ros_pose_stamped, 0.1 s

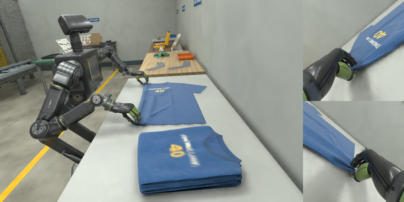R 384 -310 26, 42 -1 -91, 91 -1 42, 19, tips 15 29 125, 21 63 125, 4 63 125, -12 63 121, -28 64 109. L 389 308 25, 42 0 -91, -91 1 -42, 19, tips 15 -30 125, 21 -63 125, 4 -63 125, -13 -63 122, -28 -64 109. Base. Camera 542 -1119 503, -7 91 -41, 100 4 -8
right_pose: {position: {x: 0.3845, y: -0.3096, z: 0.0262}, orientation: {x: 0.694, y: 0.688, z: 0.149, w: 0.152}}
right_gripper: {position: 0.0193}
right_thumb: {thumb_x: 0.0145, thumb_y: 0.0291, thumb_z: 0.1247}
right_index: {index_x: 0.0209, index_y: 0.0633, index_z: 0.1252}
right_middle: {middle_x: 0.0040, middle_y: 0.0635, middle_z: 0.1249}
right_ring: {ring_x: -0.0124, ring_y: 0.0632, ring_z: 0.1212}
right_little: {little_x: -0.0278, little_y: 0.0645, little_z: 0.1095}
left_pose: {position: {x: 0.3894, y: 0.3084, z: 0.0254}, orientation: {x: -0.688, y: 0.694, z: -0.149, w: 0.152}}
left_gripper: {position: 0.0185}
left_thumb: {thumb_x: 0.0148, thumb_y: -0.0296, thumb_z: 0.1247}
left_index: {index_x: 0.0206, index_y: -0.0627, index_z: 0.1255}
left_middle: {middle_x: 0.0040, middle_y: -0.0634, middle_z: 0.1255}
left_ring: {ring_x: -0.0127, ring_y: -0.0630, ring_z: 0.1216}
left_little: {little_x: -0.0276, little_y: -0.0644, little_z: 0.1092}
base: {forward: 0.0000, left: 0.0000, turn_left: 0.000}

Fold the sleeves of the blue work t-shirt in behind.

right_pose: {position: {x: 0.3834, y: -0.3094, z: 0.0267}, orientation: {x: 0.696, y: 0.690, z: 0.137, w: 0.143}}
right_gripper: {position: 0.0259}
right_thumb: {thumb_x: 0.0145, thumb_y: 0.0261, thumb_z: 0.1237}
right_index: {index_x: 0.0210, index_y: 0.0670, index_z: 0.1252}
right_middle: {middle_x: 0.0040, middle_y: 0.0675, middle_z: 0.1249}
right_ring: {ring_x: -0.0124, ring_y: 0.0675, ring_z: 0.1213}
right_little: {little_x: -0.0278, little_y: 0.0705, little_z: 0.1095}
left_pose: {position: {x: 0.3876, y: 0.3080, z: 0.0258}, orientation: {x: -0.691, y: 0.696, z: -0.136, w: 0.140}}
left_gripper: {position: 0.0262}
left_thumb: {thumb_x: 0.0148, thumb_y: -0.0256, thumb_z: 0.1247}
left_index: {index_x: 0.0206, index_y: -0.0677, index_z: 0.1255}
left_middle: {middle_x: 0.0041, middle_y: -0.0674, middle_z: 0.1255}
left_ring: {ring_x: -0.0127, ring_y: -0.0680, ring_z: 0.1216}
left_little: {little_x: -0.0276, little_y: -0.0704, little_z: 0.1092}
